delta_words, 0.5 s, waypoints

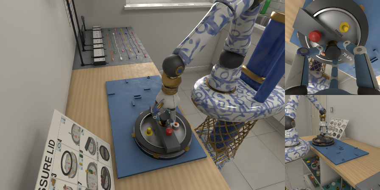R 110 515 463, 0 100 -1, -40 1 92, 38, tips 0 -26 146, 27 6 146, -18 20 146. Base. Camera 639, 2 64 76, 100 -3 0

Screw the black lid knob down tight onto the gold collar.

R left 1 up 1 cw 17 close 16t501519492i469505488m512467486 B500500500
